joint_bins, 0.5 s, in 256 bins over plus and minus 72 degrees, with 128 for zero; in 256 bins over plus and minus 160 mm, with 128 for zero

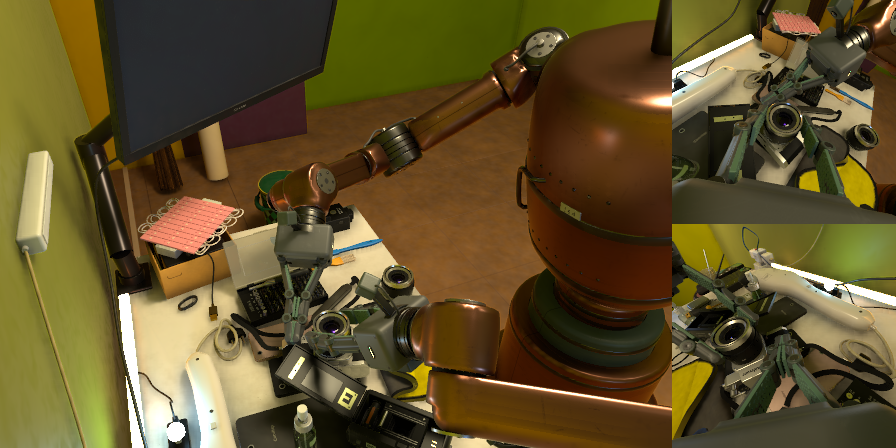R joints 62 24 -30 69 -101 51 -40, 767 114 812, 35 80 -49, 92 -40 0, 0. L joints 59 68 -48 88 -63 47 -50, 711 159 851, 35 -72 -60, -90 -43 -1, 59. Torso joints 227. Camera 860 684 1466, -22 -76 -61, -96 29 -2

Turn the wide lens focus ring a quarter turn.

128 128 128 128 128 128 128 0 142 139 112 151 77 107 210 92 128
